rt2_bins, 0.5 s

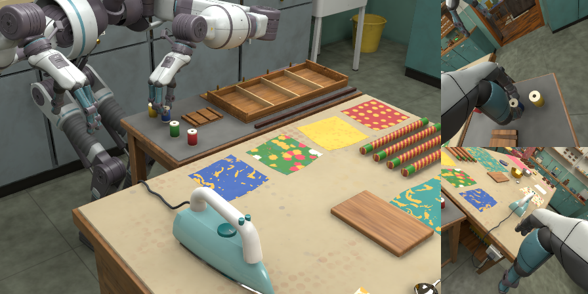R 603 -574 188, 0 0 -100, 100 0 0, 119, tips 21 -14 152, 30 130 154, 6 130 155. L 557 -203 53, 0 0 -100, -9 100 0, 18, tips 22 -38 153, 30 -76 154, 5 -76 155. Base. Camera 1597 -1317 808, -51 69 -51, 80 60 0

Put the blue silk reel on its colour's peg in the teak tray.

0 128 128 128 128 128 128 0 128 128 128 128 128 128 128 128 128 129 133 154 128 128 128 248 128 128 128 128 128 128 128 128 128 128 128 128
